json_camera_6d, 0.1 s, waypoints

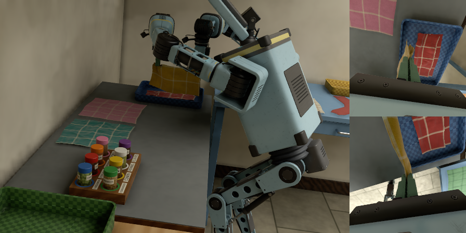R 114 -227 2108, -10 93 35, 19 -33 92, 2. L -83 -262 2139, -12 93 35, 20 -32 92, 2. Base. Camera 720, 11 -93 -35
{"right": {"position": [0.114, -0.227, 2.108], "rotation": [-0.977, -0.158, 0.141, 0.187, -0.333, 0.924], "gripper": 0.002}, "left": {"position": [-0.083, -0.262, 2.139], "rotation": [-0.972, -0.179, 0.149, 0.201, -0.323, 0.925], "gripper": 0.002}, "base": [0.000, 0.000, 0.000]}

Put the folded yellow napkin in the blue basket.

{"right": {"position": [0.114, -0.227, 2.109], "rotation": [-0.978, -0.158, 0.139, 0.184, -0.320, 0.929], "gripper": 0.003}, "left": {"position": [-0.082, -0.262, 2.140], "rotation": [-0.972, -0.181, 0.153, 0.205, -0.317, 0.926], "gripper": 0.004}, "base": [0.094, -0.062, -0.136]}
